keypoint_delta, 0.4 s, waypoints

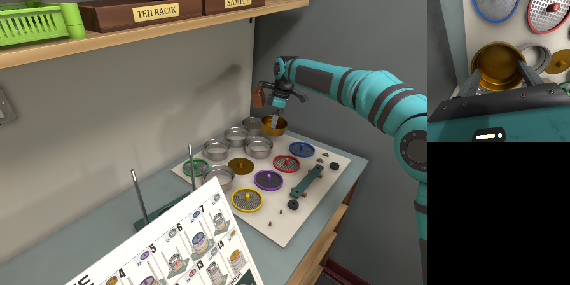R 232 499 880, -10 99 4, -33 0 -94, 82. Base. Camera 1407, -2 56 83, 100 3 0

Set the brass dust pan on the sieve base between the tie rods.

R457460432446492518469491491
